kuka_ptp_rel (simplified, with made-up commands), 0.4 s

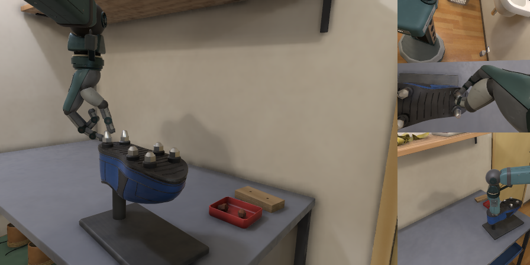R joints -61 23 73 84 -94, 340 429 216, 54 -26 -80, -72 34 -60, 4, tips 14 32 124, 16 59 124, 6 44 69. Torso joints 468. Base. Camera 209 -186 328, 51 84 -17, 86 -51 4

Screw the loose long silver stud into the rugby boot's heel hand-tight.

PTP_REL {A1 2.59, A2 4.89, A3 -7.38, A4 2.52, A5 46.16}
GRIP(0.0)
SET_thumb({thumb_x -0.8, thumb_y -11.9, thumb_z 6.7})
SET_index({index_x -2.6, index_y 11.6, index_z 7.6})
SET_middle({middle_x 0.1, middle_y 0.2, middle_z -3.8})
